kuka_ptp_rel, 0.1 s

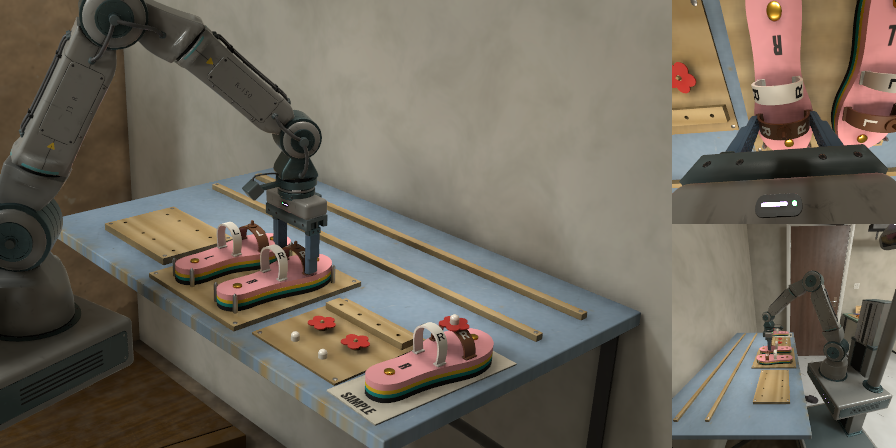R joints 50 20 12 113 -5 47 -24, 404 -288 57, 1 0 -100, 20 98 0, 72. Torso joints 393. Base. Camera -775 -1236 719, 75 55 -37, 60 -80 3

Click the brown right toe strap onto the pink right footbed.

PTP_REL {A1 -0.06, A2 0.36, A3 -0.07, A4 0.14, A5 -0.10, A6 -0.47, A7 0.06}
GRIP(56.6)
